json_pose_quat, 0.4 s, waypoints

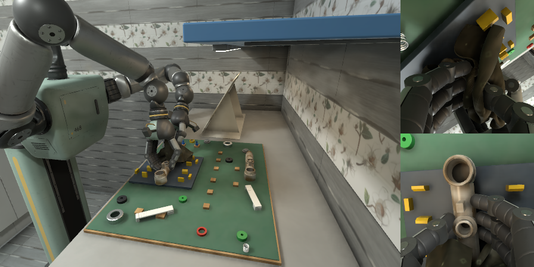R 471 -99 49, 14 -27 -95, -99 -3 -14, 21, tips 0 -22 145, 23 13 145, 0 17 146, -23 18 147. L 475 -14 71, 1 -76 -65, 71 -45 54, 6, tips 0 17 145, 23 -5 146, 0 -7 147, -23 -7 147. Base. Camera 711 -665 397, -19 91 -37, 98 20 -2
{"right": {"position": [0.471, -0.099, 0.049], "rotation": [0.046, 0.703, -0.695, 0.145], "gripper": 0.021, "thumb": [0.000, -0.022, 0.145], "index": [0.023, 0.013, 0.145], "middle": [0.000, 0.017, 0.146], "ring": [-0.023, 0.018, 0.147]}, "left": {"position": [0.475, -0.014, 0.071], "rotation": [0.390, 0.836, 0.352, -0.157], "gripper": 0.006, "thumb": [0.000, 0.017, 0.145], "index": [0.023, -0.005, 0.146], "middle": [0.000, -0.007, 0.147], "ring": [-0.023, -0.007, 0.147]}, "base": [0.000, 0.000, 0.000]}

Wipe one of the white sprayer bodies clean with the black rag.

{"right": {"position": [0.472, -0.099, 0.048], "rotation": [0.043, 0.703, -0.695, 0.143], "gripper": 0.006, "thumb": [0.000, -0.009, 0.141], "index": [0.023, 0.009, 0.144], "middle": [0.000, 0.011, 0.144], "ring": [-0.023, 0.010, 0.144]}, "left": {"position": [0.475, -0.040, 0.070], "rotation": [0.390, 0.836, 0.351, -0.158], "gripper": 0.003, "thumb": [0.000, 0.015, 0.145], "index": [0.023, -0.006, 0.146], "middle": [0.000, -0.006, 0.146]}}
